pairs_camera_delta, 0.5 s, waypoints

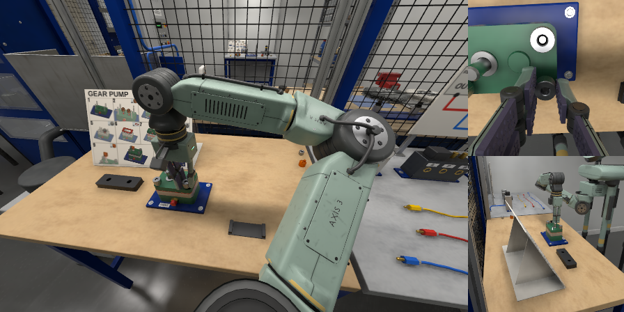R -137 70 444, 0 78 63, 98 11 -14, 20. Base. Camera 1295, 0 -78 -63

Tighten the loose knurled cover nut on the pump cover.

position x=+0 y=+0 z=+1 rotation rx=+0.0 ry=+50.8 rz=+41.3 grip=-2 | base forward=+0 left=-1 turn_left=+0.0
